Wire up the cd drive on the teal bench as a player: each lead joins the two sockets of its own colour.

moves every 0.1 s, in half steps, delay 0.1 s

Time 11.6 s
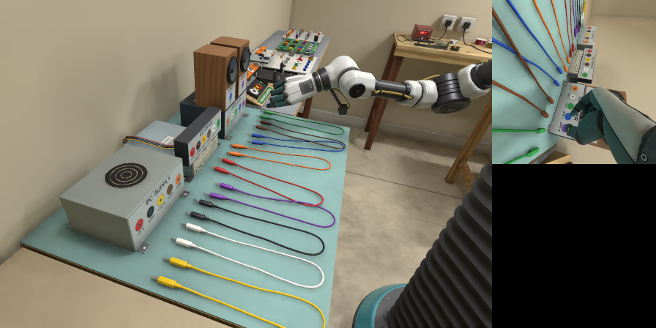C536 R526599460433556549437493423008t515530624i516563625m506544574r490540566l479539559e652579452

hold
hold
R496496492500494500500
R492496491500488500500
R489496488500482500500
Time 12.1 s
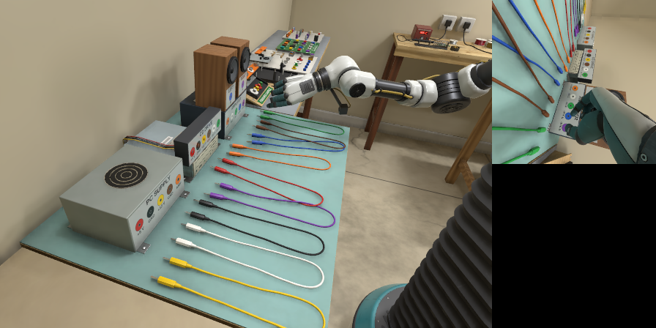C536 R526599460433556548438493422008t515530624i516563625m506544574r490540566l479539559e652579453

R488498485500474500500
R486496485500470500500
R485494482500472500500
R484494480499480502500
R484496480500488500500
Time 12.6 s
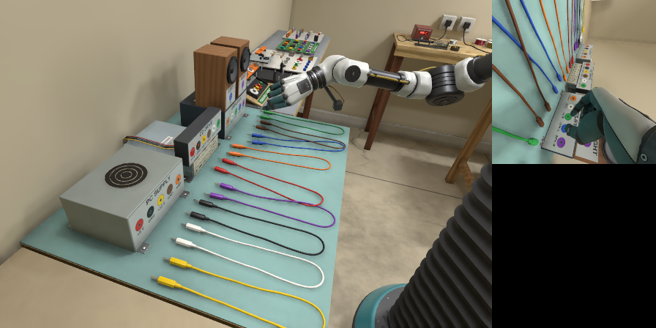C536 R522599457424556533456493410008t515530624i516563625m506544574r490540566l479539559e647575456

R489496484
hold
hold
hold
hold
R501508498
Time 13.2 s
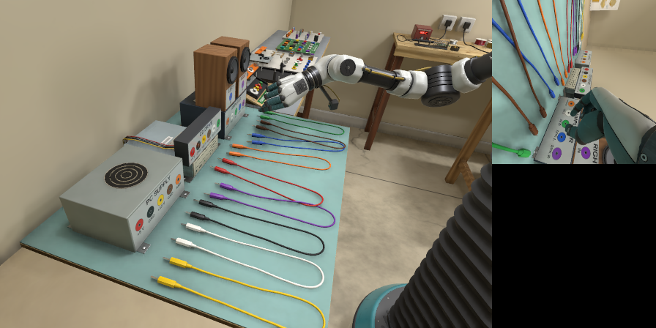C536 R520599454422556529461493408008t515530624i516563625m506544574r490540566l479539559e644575454

R501522496
R501538496
R501548498499502502500
R501552498
R501548496
